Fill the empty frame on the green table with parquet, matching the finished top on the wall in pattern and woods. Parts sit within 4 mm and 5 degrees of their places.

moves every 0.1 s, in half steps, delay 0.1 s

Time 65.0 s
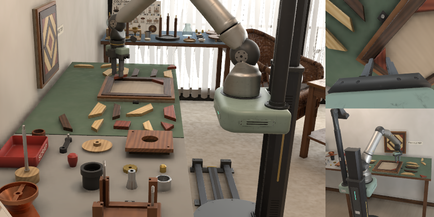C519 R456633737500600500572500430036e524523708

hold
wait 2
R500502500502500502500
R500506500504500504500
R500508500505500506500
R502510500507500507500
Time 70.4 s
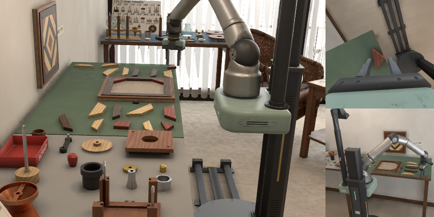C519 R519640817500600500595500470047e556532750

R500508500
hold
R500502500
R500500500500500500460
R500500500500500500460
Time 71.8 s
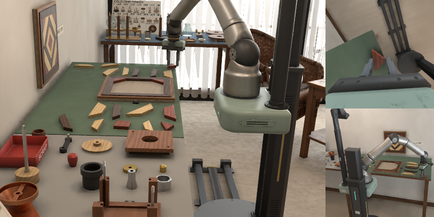C519 R519637817500600500595500470036e556531749

R490460479500508500500
R478476456500518500500
R467490435500528500500
R459496416500538500500e469466443
R452494404500544500500e467466435
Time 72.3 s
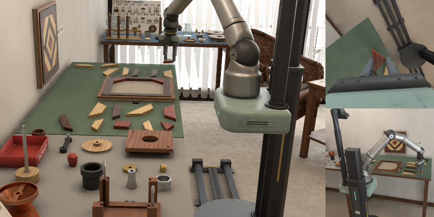C519 R511631800500600501584500446036e552523738

R449494397500546500500
R451498397498548500500
R451500395498548500500
R451500395500548498500
R449500397500548500500
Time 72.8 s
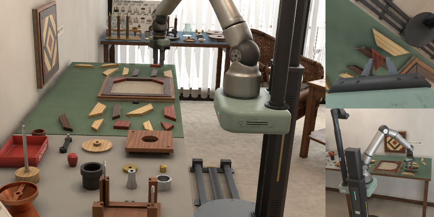C519 R498630774500600500555500417036e545515721

R449500397498548500500
R451502397498548500500
R451502397500548500500
R451502397500548500500
R449502397500548500500
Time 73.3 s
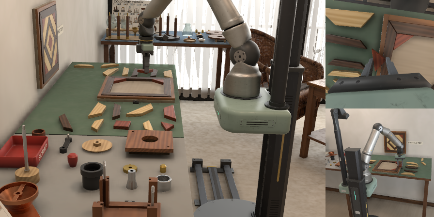C519 R484631746500600500512500401036e539513705

R449502395498548500500
R451502397498548500500
R451504397500548500500
R451504397500548500500
R449506395500548500500
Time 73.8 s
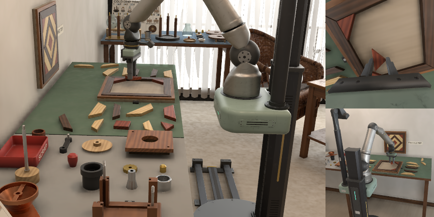C519 R469632714501600500462500407036e532514690

R450506399500548502500
R454506406500542502500
R459504418500538500500
R469504437498528500500
R480504458498520500500
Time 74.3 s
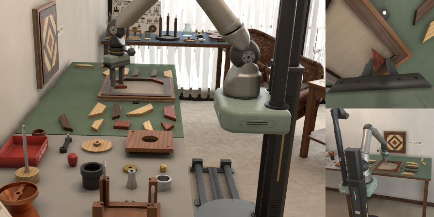C519 R458633692500600499433500426036e527518677

R488500477500512502500
R495500488
R498500496500500500500
hold
hold
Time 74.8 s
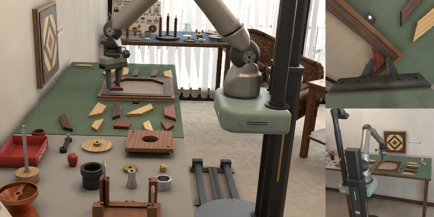C519 R456633690500600500430500428036e526518675

hold
hold
R502502500500502502500
R502506500498502504500
R502510500494500505500
R502510502492500505500
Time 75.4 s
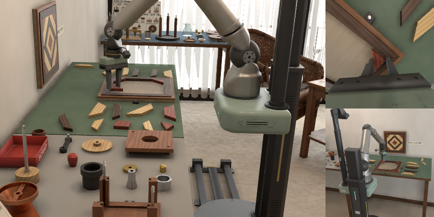C519 R457634690498600498430497429036e526518676

R502510502491500507500
R498510498493500507500
R496508498
R496508496498500502500
R498506496498500502500
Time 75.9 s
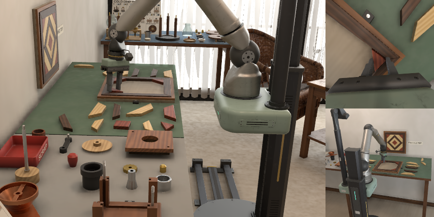C519 R456637689493599493430490429036e526518679

R500502500498500500510
R500500500500500500506
hold
hold
hold
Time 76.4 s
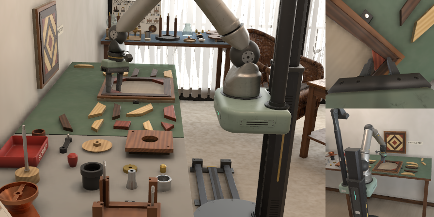C519 R456637689492599492430489429042e526518679

hold
R500488500
R500476498502500498505
R507470491502502496500
R512472481
R525484464502506498500
